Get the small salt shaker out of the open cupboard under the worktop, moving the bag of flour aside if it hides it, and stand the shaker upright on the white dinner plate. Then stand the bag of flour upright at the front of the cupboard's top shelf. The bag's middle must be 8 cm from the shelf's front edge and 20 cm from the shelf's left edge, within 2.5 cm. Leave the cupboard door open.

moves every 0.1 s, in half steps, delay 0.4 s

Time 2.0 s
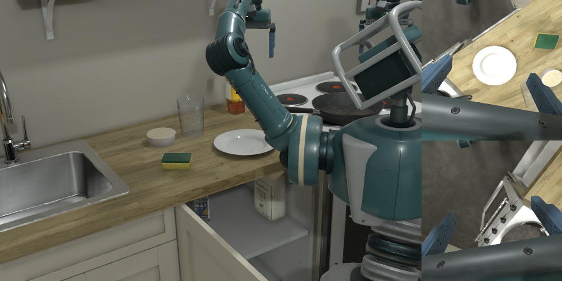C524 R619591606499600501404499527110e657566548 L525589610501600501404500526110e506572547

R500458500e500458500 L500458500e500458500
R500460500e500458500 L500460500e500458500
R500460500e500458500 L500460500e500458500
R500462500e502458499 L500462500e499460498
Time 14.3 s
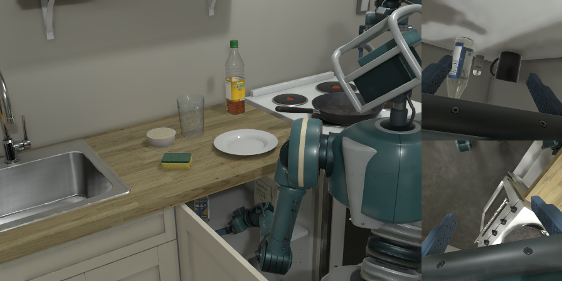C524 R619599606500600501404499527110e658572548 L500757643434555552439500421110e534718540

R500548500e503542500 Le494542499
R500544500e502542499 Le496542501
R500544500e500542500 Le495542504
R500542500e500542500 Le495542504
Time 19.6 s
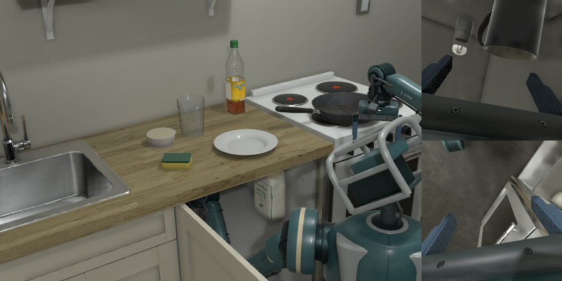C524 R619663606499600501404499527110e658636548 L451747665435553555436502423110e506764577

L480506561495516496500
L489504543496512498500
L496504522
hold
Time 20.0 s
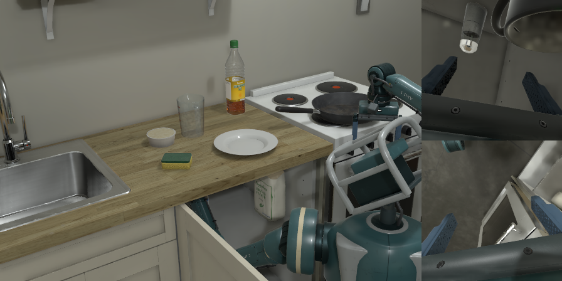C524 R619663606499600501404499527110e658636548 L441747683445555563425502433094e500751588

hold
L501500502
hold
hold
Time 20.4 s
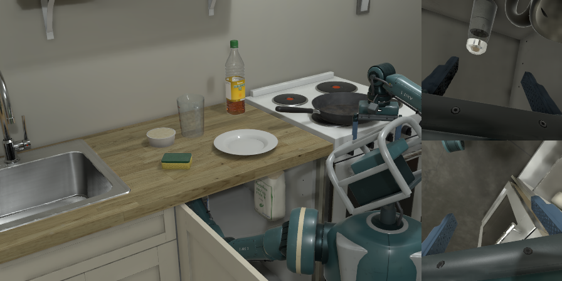C524 R619663606499600501404499527110e658636548 L439747688449557565422502437094e500746591

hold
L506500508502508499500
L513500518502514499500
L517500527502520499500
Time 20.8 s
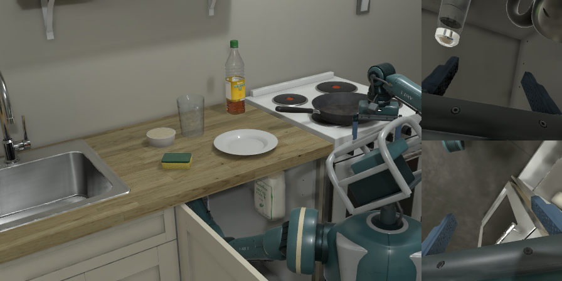C524 R619663606499600501404499527110e658636548 L439747688449557565422502437094e500746591

L521500532502526499500
L522502534502528496500
L523502535501528494500
L520504535500526493500
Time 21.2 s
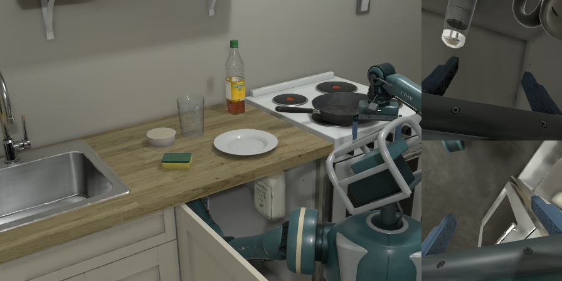C524 R619663606499600501404499527110e658636548 L441747691454556568418503443094e500745592

L516508533497522492500
L509520533497518492500
L506532533499514496500
L504538529503510500500
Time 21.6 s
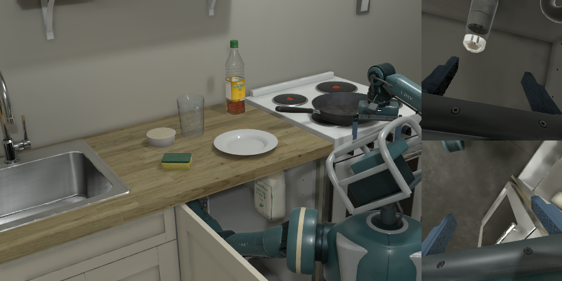C524 R619663606499600501404499527110e658636548 L446748698470557577409506460094e499742594

L505538524505508504500
L501536519507506507500
L500534517507504507500
L502530516507502507500
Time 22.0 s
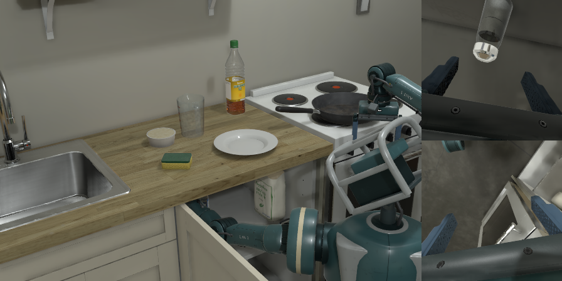C524 R619663606499600501404499527110e658636548 L448754706483558580404509472094e501732602

L502524513506502505500
L500516507
L498504501501500502500
L497500500
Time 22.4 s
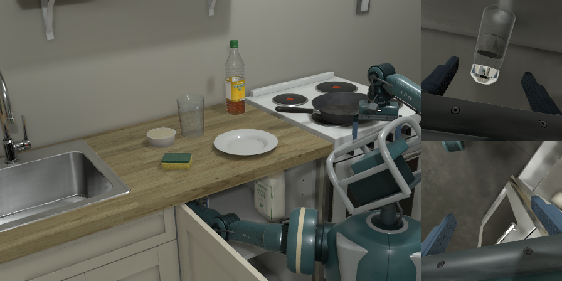C524 R619663606499600501404499527110e658636548 L448760709483553583403506476094e503731604

L500502500
hold
hold
L503500500500500500462
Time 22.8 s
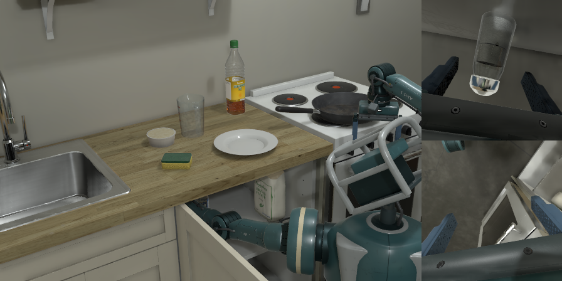C524 R619663606499600501404499527110e658636548 L448762710482551584403505477094e503730604

L506500501500500500460
L507500503500500500460
L507500503500500500460
L503500500500500500460
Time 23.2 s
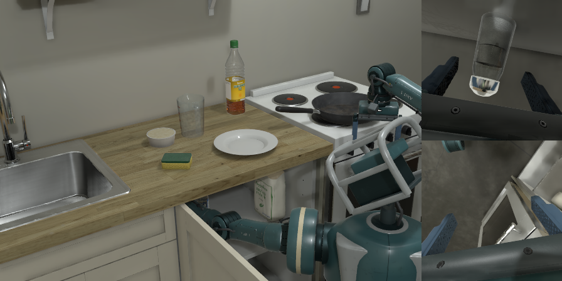C524 R619663606499600501404499527110e658636548 L448763710482551584403505477093e504731604

L502500499500500500460
L500500500500500500460
L501500502500500500460
L500500500500500500490
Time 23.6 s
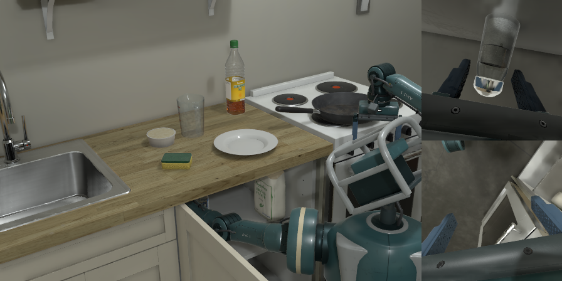C524 R619663606499600501404499527110e658636548 L450763711482551584403505477053e504732604

L500500500500500500490
L500500500500500500490
hold
hold
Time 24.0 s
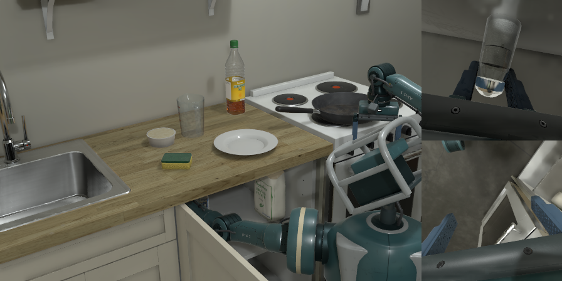C524 R619663606499600501404499527110e658636548 L450762711482551584403505476039e504733604

hold
L499484498499500498500
L498468497498498497500
L495450494499496496500
L493444487502496496500
L491442484502494496500
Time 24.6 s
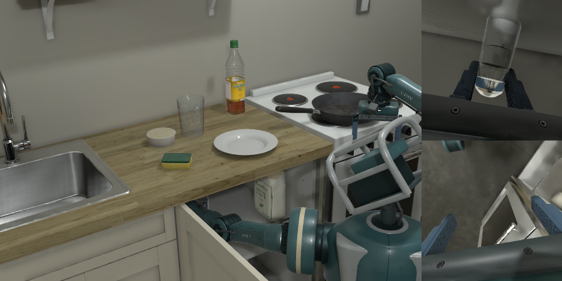C524 R619663606499600501404499527110e658636548 L450762711482551584403505476039e504733604

L489440478500490497500
L489442471502484499500
L489448461504482502500
L497456451508480504500
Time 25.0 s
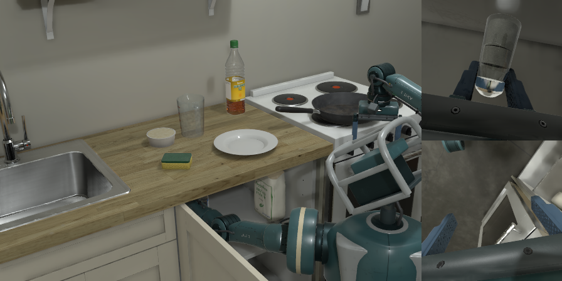C524 R619663606500600501404499527110e658636548 L449755709482553583404507475039e503733603

L508462443513480508500
L523468436519482509500
L532472432520484510500
L539478428518486512500
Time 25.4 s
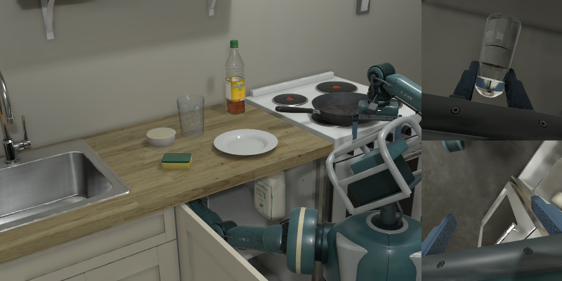C524 R619663606500600501404499527110e658636548 L446742702472552581407508463039e499740596

L546482427515486511500
L555490429508486511500
L560498432503486510500
L565508436496486508500
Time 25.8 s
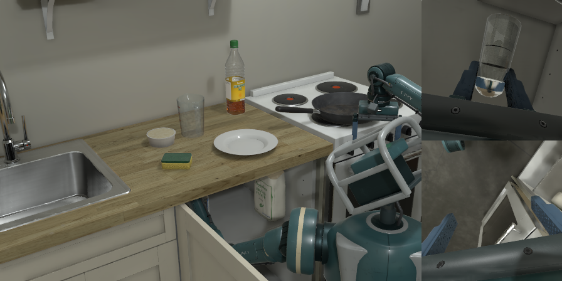C524 R619663606500600501404499527110e658636548 L450737690460541582412507453039e500751586

L569514442489488505500
L575516451487488502500
L578518458487488499500
L583518465490486497500
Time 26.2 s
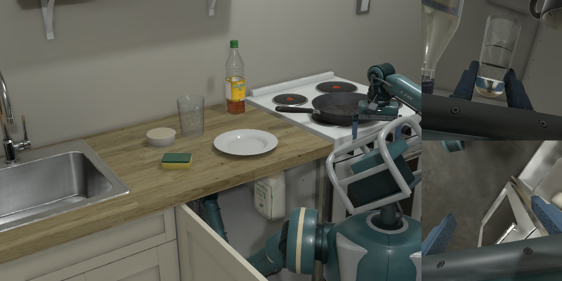C524 R619663606500600501404499527110e658636548 L463735674448533579417503444039e509767575

L584516469492486496500
L585514471492486496500
L585514474495486496500e541512512
L582512478496486495500e541510512
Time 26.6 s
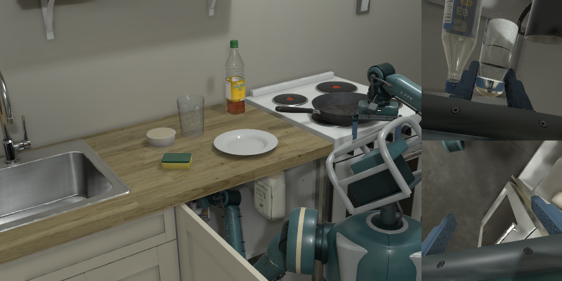C524 R619663606500600501404499527110e658636548 L478738664441539570423497437039e516772573

L576512479496488495500e541508515
L561508486496490498500
L543506491498494497500
L522502496499498498500
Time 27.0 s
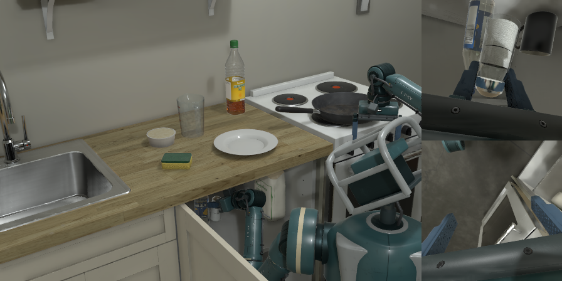C524 R619663606500600501404499527110e658636548 L496742657435544562430496429039e525775575

L509500499
hold
hold
L501500502
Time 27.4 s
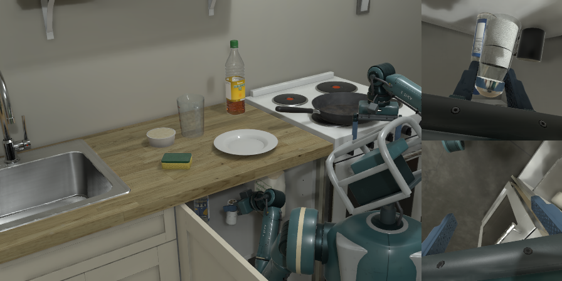C524 R619663606500600501404499527110e658636548 L507743654432547557435496425039e531776577

R500496500
R500494500e500494500 Le499496496
R500490500e502488499
R502488499e502484499
R502486499e502484499 Le502490489
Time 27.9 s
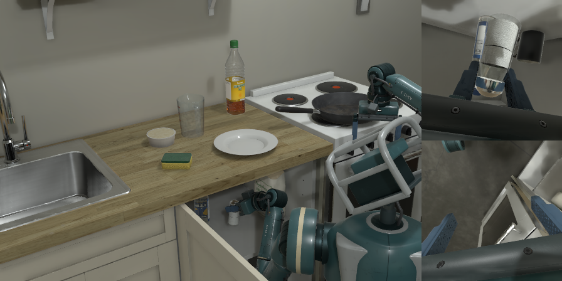C524 R619663606500600501404499527110e658636548 L507744655432547557434496425039e531776577

R500482500e500482500 Le501488487
R500478500e500478500 Le501484484
R500476500e500476500 Le502482482
R500474500e500472500 Le500480480
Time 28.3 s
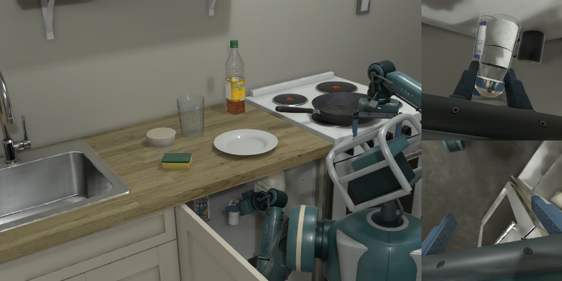C524 R619661606500600501404499527110e658634548 L507744655432547557434496425039e531775576

R500470500e500470500 Le501478477
R499468498e500468500 Le502476476
R500466497e502466499 Le502474476
R502464499e502462499 Le501470474
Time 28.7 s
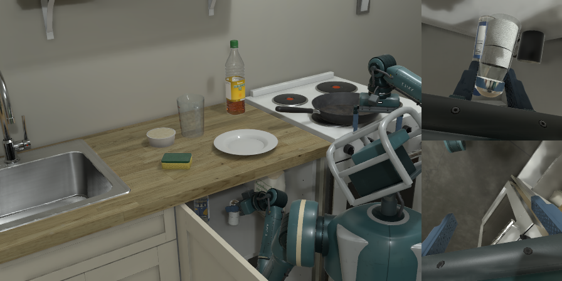C524 R619655606499600501404499527110e658628548 L507744655432546557434496425039e531771571

R500462500e500460500 Le501468474
R500460500e500458500 Le501466474
R500458500e500458500 Le501464474
R500456500e500456500 L503498500e502462476
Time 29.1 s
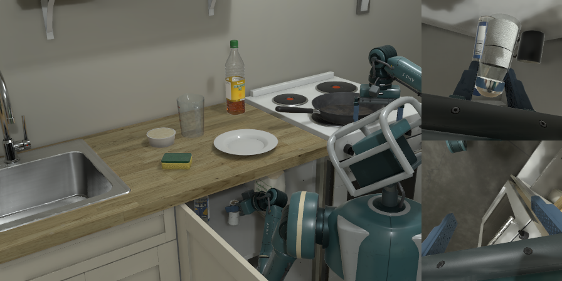C524 R619648606500600501404499527110e658621548 L507744655432546557435496425039e531765566

R500456500e500456500 Le502462476
R500454500e498458501 Le502460479
R502452499e498458501 Le502460479
R500452500e498458501 Le503460480
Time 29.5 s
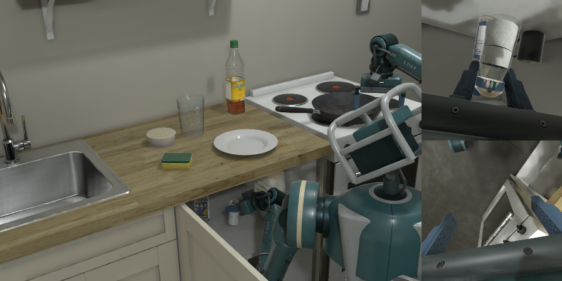C524 R619639606499600501404499527110e658613548 L507744655432546557435496425039e532758561

R500452500e498458501 Le503460480
R500452500e498458501 Le503460483
R500456500e500458500 Le502460486
R500458500e500458500 Le502460486
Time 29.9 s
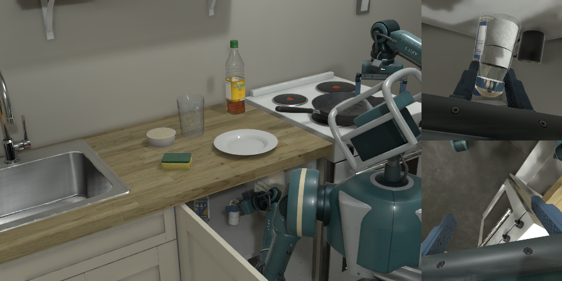C524 R619629606499600501404499527110e657604548 L507744655432546557435496424039e532749556

R500458500e500458500 L500498500e503460488
R502458499e502458499 Le502458489
R502460499e502456499 Le503458490
R500458500e500456500 Le503458490
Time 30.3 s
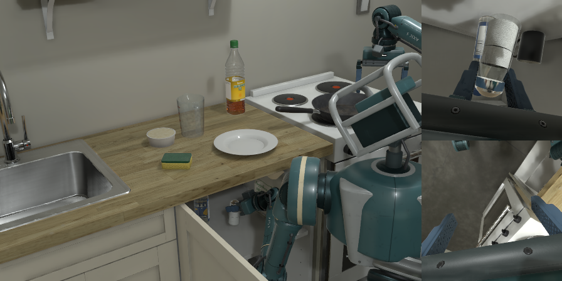C524 R619621606499600501404499527110e657597548 L507744654432546556435496424039e532743553

R500454500e498456501 L503498500e504458492
R499454498e500456500 Le503458493
R500458500e500456500 Le504458495
R500460500e502456499 Le504458495
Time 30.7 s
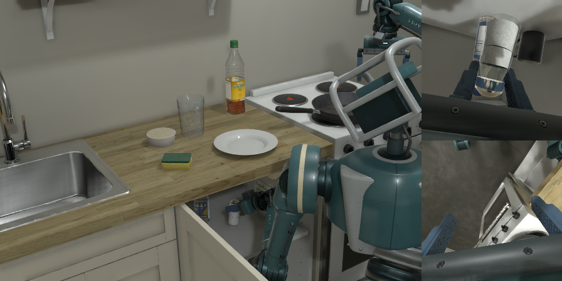C524 R619611606499600501404499527110e657586548 L507744654432546556435496424039e533732550

R502460499e502456499 Le505458496
R502462499e503456498 Le503458498
R500464500e503456498 Le503458498
R500466500e503458498 Le503460500
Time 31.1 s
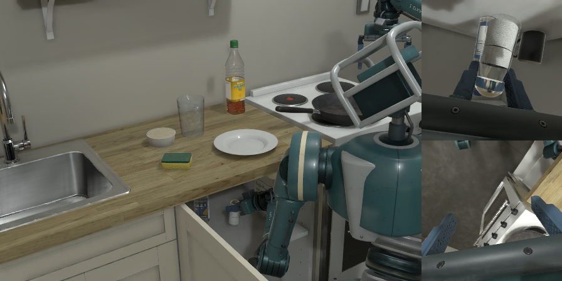C524 R619602606500600501404499527110e657577548 L507744655432546556435496424039e534723549

R502468499e502464499 Le503466500
R502472499e502470499 L503496500e504472502
R500474500e500474500 Le504476502
R499476498e500478500 L500496500e501478502
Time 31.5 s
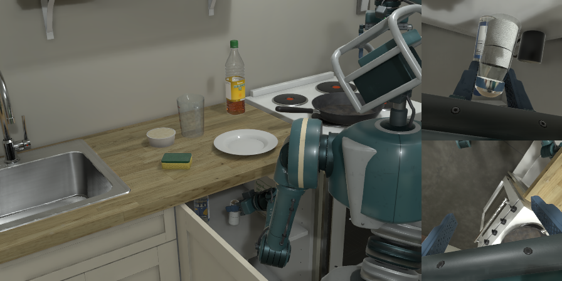C524 R619594606499600501404499527110e658568548 L507744654431546556435496424039e535715549

R499480498e500480500 Le501482502
R502484499e500484500 L500496500
R502486499e500486500
R500488500e500490500
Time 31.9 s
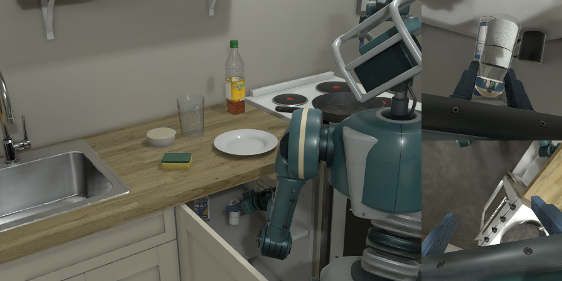C524 R619590606499600501404499527110e658563548 L507744654431546556435496424039e535710549

R500492500e500492500
R500496500
hold
hold
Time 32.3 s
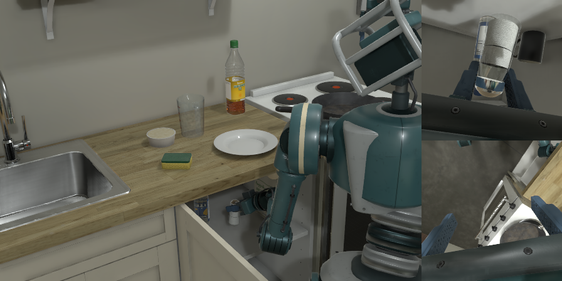C524 R619586606500600501404499527110e658560548 L507744654431546556435496424039e536707550

L522494496500506497500
L547492490499512496500
L575490485498518494500
L592484483498522494500
L606478480499526491500
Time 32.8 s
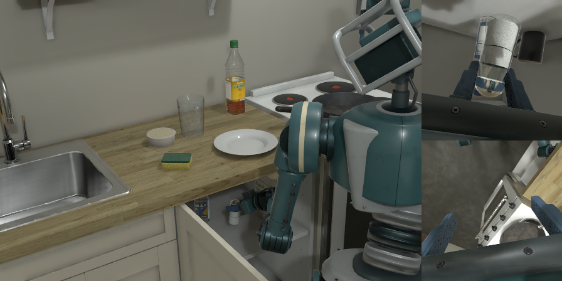C524 R619586606499600501404499527110e658559548 L508744654432546557435496424039e536706549

L610472478497528492500e506498464
L609466473497530492500e498496467
L603458472495532494500
L601452469495532496500
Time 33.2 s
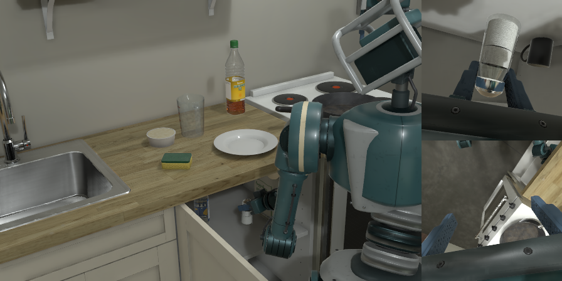C524 R619586606500600501404499527110e658559548 L524741652443550565425498434039e539706542

L598446469496532498500
L593438468496532498500
L587432467494532499500e494498495
L583426465496532501500e495500504
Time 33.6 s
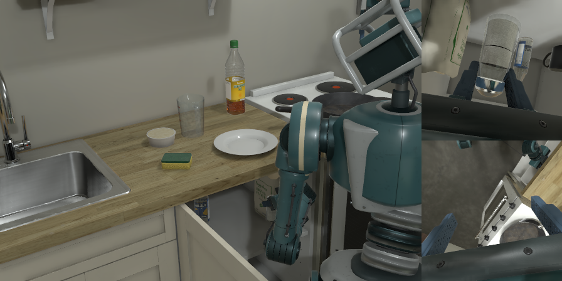C524 R619586606500600501404499527110e658558548 L547734646461555574412501453039e539705535

L580422467496530501500e503504510
L576416475498528501500
L573412482500526500500
L569408490503522500500e536508546
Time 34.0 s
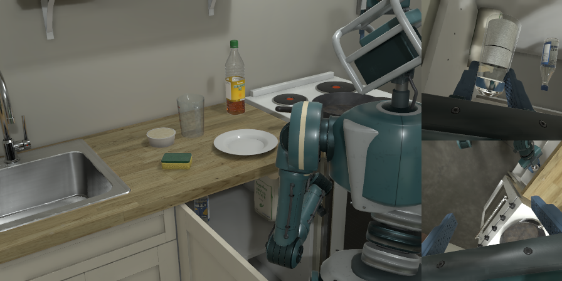C524 R619586606500600501404499527110e658558548 L564723640477558578404501471039e539705533

L565406495504518499500e528508573
L561402506506514498500e536504587
L555400515508510497500e552498589
L548396525511506495500e561490592
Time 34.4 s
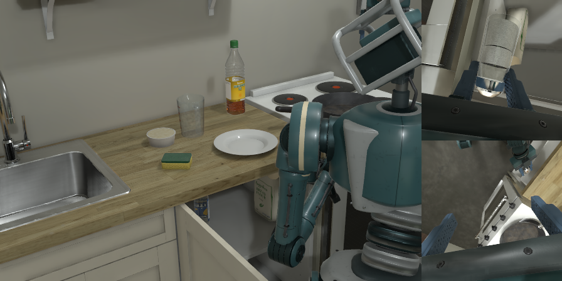C524 R619586606499600501404499527110e658559548 L582704634495560580400500494039e544707539

L539396531513502493500e566484591
L524396540514498492500e566476585
L507398544514494492500e557470579
L477406546513492493500
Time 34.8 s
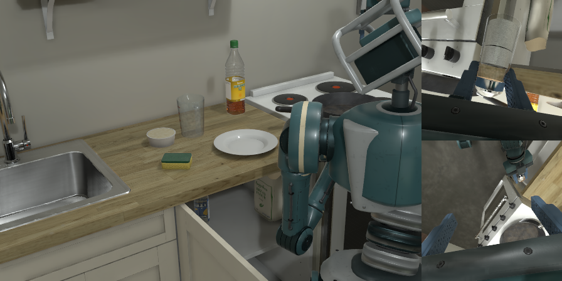C524 R619586606500600501404499527110e658558548 L593687635503557582400501503039e551707553

L448420545509490496500
L423438541508490497500
L410456536504490499500
L403470530503490500500
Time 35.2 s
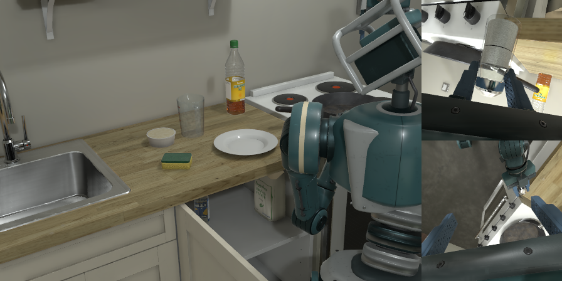C524 R619586606499600501404499527110e658559548 L598663644504548588400506501039e566700575

L402480524501490502500e458494523
L402488521501490502500e453496517
L402492519501490502500e454498511
L404498517500490503500e457500509
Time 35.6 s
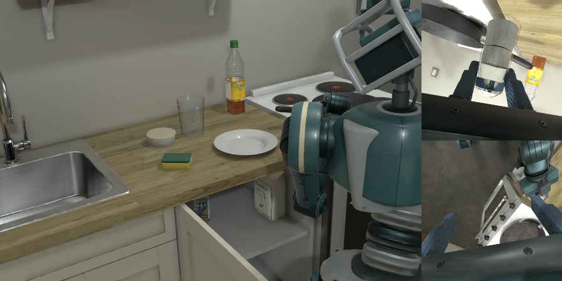C524 R619586606499600501404499527110e658559548 L584652652500545589400508496039e564697582

L406500516500490503500
L409502514498492501500
L412504512498492501500
L417510508497492502500
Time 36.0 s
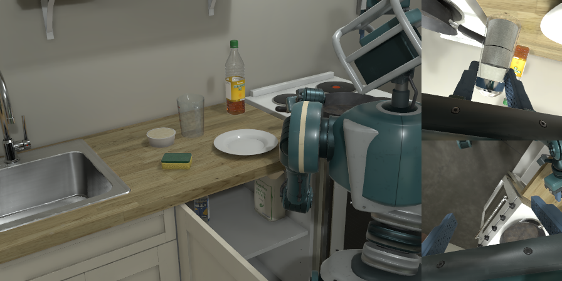C524 R619586606499600501404499527110e658558548 L561649657493544589401508488039e553696586

L420516506497494502500
L428520503496494501500e453504482
L436522500496496501500e455506478
L448528493496496501500
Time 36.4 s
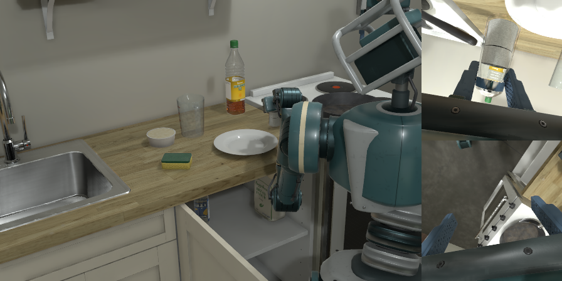C524 R619586606499600501404499527110e658559548 L542650660487545588402507483039e545696586

L459534488494498499500
L475534486494500499500
L485528486496500501500
L496516491
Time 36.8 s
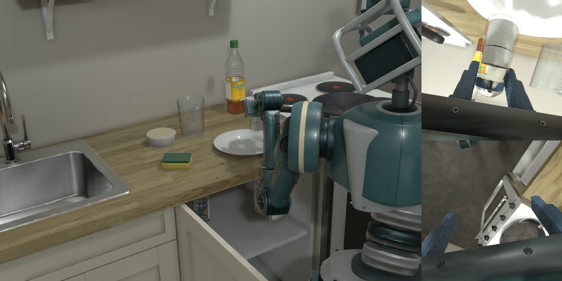C524 R619586606499600501404499527110e658558548 L527655661484548586402505479039e537698581

hold
L500498500
hold
hold
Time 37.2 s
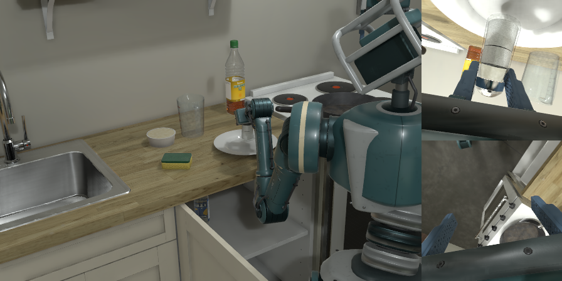C524 R619586606499600501404499527110e658558548 L522662658484551584402505479039e536700576

hold
L502500499
L502506499
L502510499
L499510498
L499510498
L500510500
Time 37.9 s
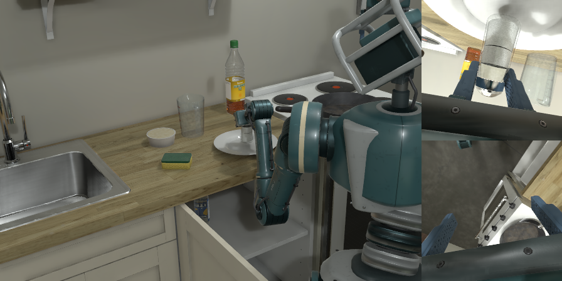C524 R619586606500600501404499527110e658558548 L522662658484551584402505478039e537700576

L502510499
L502510499
L502510499
L500510500
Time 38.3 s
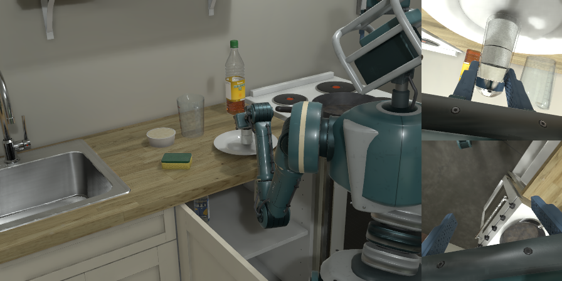C524 R619586606500600501404499527110e658558548 L522665658484551584402505478039e537701573

L500498500
hold
hold
hold
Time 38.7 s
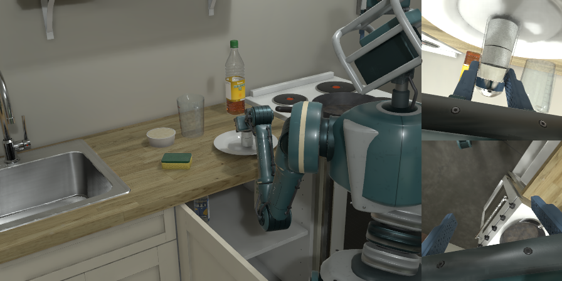C524 R619586606499600501404499527110e658558548 L523667658484550585402505478039e538702571

hold
hold
L500500500500500500540
L500500500500500500540
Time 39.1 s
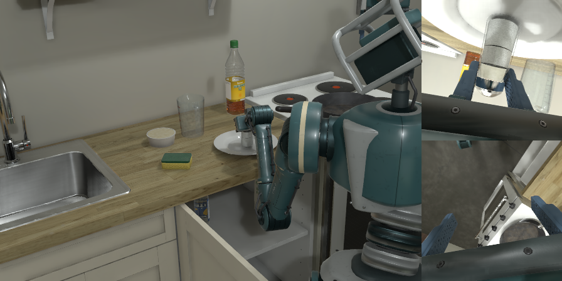C524 R619586606499600501404499527110e658559548 L522667658484551584402505478039e538702571

L500500500499500498540
L500500500499500498540
L500500500500500500540
hold
hold
